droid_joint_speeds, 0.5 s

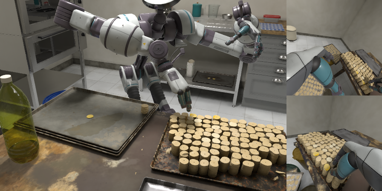R joints -17 130 49 111 72 -44 88, 812 -196 96, 9 31 -95, 98 -21 2, 4, tips 21 40 153, 24 75 155, 9 55 93. L joints 86 56 -15 132 68 -89 107, 661 205 253, 28 -76 -58, -84 -48 23, 119, tips 21 13 152, 30 -130 154, 6 -130 154. Torso joints 290. Camera 1627 -749 633, -82 36 -45, 40 92 0

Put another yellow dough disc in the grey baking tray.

[-0.03, 0.03, 0.00, -0.03, 0.02, 0.02, -0.01, 0.96, 0.000, 0.000, 0.000, 0.000, 0.000, 0.000, 0.000, 0.000, 0.000, 0.00, 0.00, 0.00, 0.00, 0.00, 0.00, 0.00, 0.00, 0.000, 0.000, 0.000, 0.000, 0.000, 0.000, 0.000, 0.000, 0.000, 0.000]
